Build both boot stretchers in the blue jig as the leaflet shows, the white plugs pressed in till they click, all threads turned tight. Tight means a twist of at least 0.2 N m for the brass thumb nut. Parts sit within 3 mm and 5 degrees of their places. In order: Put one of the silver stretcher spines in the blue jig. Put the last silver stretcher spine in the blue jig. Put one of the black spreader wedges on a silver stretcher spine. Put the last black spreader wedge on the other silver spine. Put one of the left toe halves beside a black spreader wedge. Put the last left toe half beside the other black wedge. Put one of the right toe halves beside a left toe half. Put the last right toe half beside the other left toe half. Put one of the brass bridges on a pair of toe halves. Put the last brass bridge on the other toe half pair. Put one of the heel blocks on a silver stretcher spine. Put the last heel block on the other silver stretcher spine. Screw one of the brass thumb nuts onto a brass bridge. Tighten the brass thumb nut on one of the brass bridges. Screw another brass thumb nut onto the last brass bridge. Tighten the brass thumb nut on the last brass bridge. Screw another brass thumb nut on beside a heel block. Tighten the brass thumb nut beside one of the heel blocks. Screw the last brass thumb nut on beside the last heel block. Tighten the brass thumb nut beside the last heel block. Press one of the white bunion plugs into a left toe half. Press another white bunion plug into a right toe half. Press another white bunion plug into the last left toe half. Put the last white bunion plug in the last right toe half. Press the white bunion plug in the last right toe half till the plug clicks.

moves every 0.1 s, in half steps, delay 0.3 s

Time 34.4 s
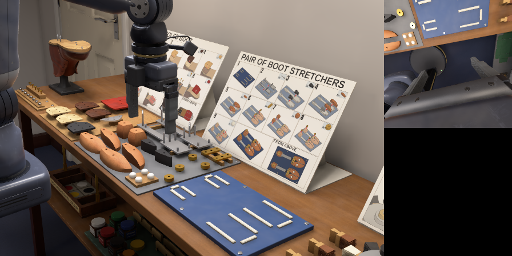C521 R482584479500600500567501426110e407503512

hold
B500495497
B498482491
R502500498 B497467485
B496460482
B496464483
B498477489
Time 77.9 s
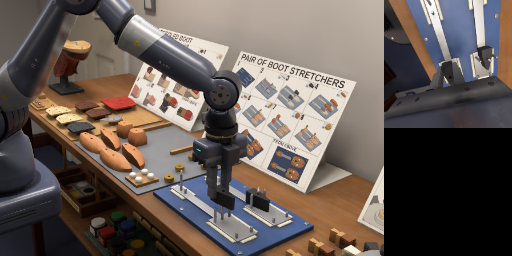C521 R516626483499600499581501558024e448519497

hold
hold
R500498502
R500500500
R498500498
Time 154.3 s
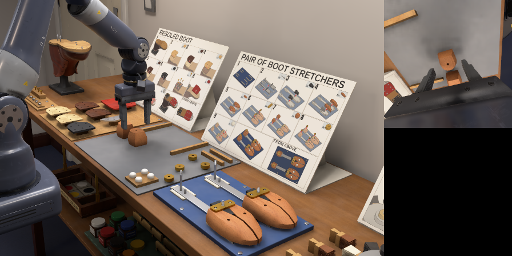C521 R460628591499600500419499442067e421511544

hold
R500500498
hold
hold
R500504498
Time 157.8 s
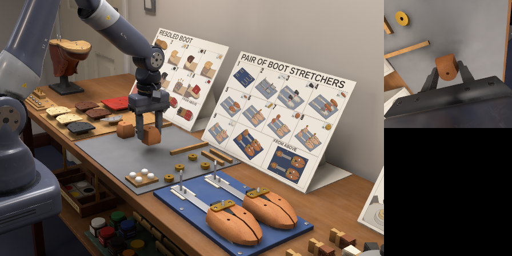C521 R475630574499600500419499442049e428511537

R570476421
R570476419
R570476419500502498500
R572476419
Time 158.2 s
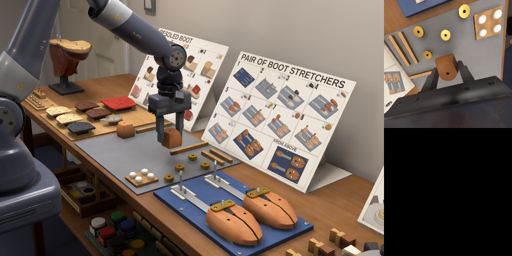C521 R491625556499600500419499442049e433511529

R570476419
R568480422
R565488426
R548500445
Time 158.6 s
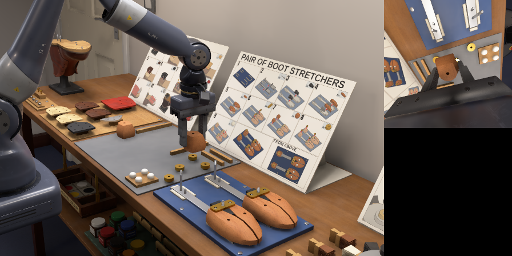C521 R506620539500600500418500442049e439513521

R525510467
R510510486
hold
hold
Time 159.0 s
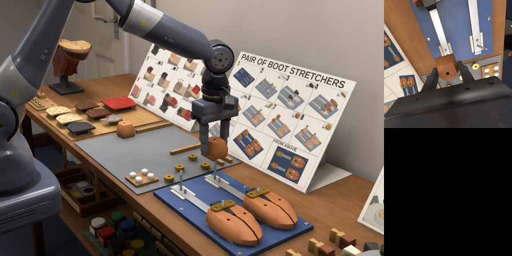C521 R517620527500600500418500442049e445516517

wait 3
R498498502
hold
R498498500
hold
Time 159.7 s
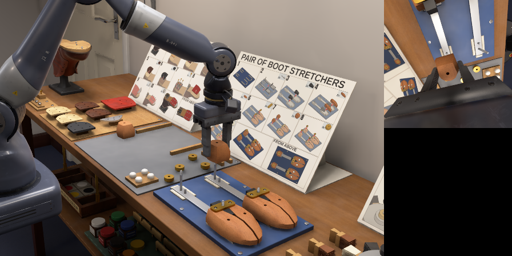C521 R517621526500600500418500442049e445517517

hold
R498502500
R496506501
R496508501
R498508500
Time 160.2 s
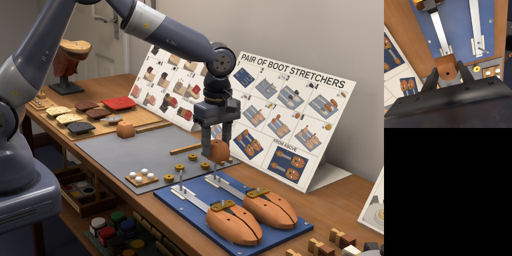C521 R517621527500600500418500442049e445517517

R500510500
R500512498
R498510498
R498508500
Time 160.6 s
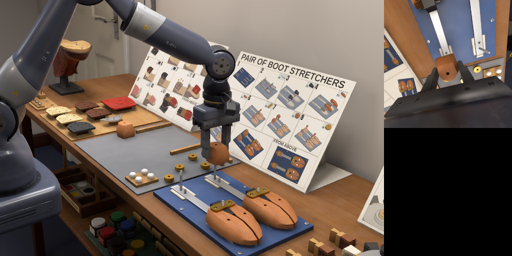C521 R517623527500600500418500442049e446517517

hold
R500502500
hold
R498500500
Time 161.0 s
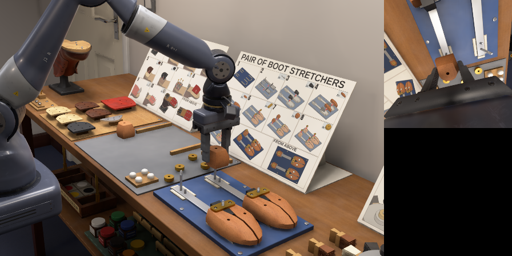C521 R517625527500600500418500442049e447518517

hold
R496500499
hold
R497500496
hold
R502500498
R502500500
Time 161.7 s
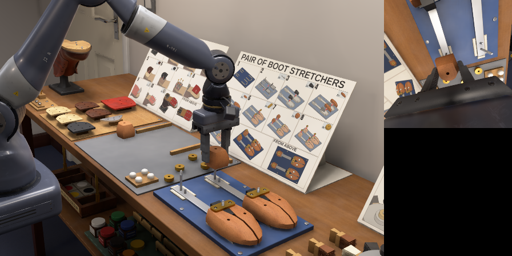C521 R517625527500600500418500442049e447518517

R502500502
R500498502
R498498502
R498500500
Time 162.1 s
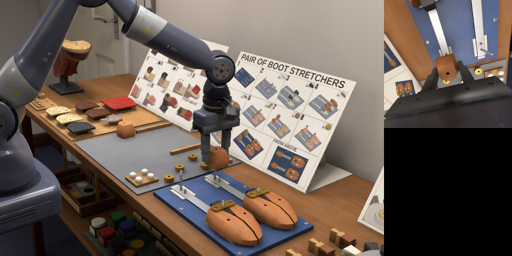C521 R517625527500600500418500442049e447518517

hold
R498500498
R498500498
hold
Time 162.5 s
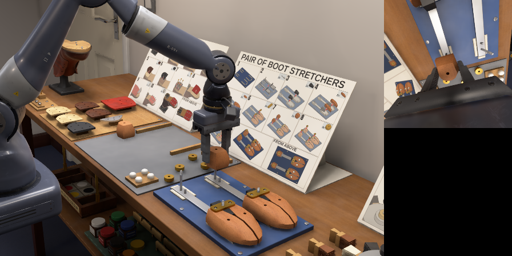C521 R517625527500600500418500442049e447518517

hold
R498504500
R498512500
R500520500
R500524500
R498524498
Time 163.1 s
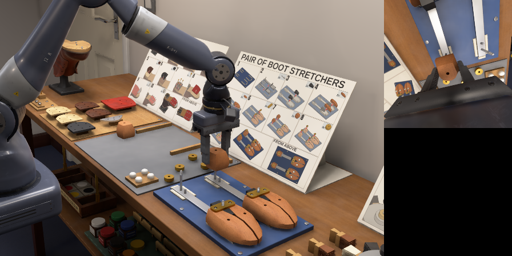C521 R517627527500600500418500442049e448519517

R498520498
R500516500
R500516500
R500514500
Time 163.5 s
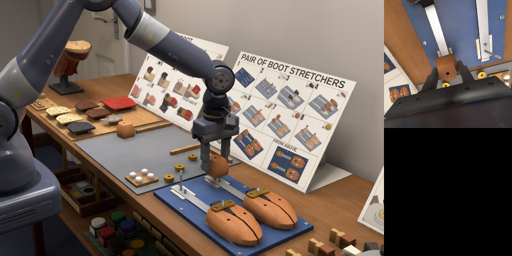C521 R517632527500600500418500442049e450521517

R498510500
R498504500
hold
hold
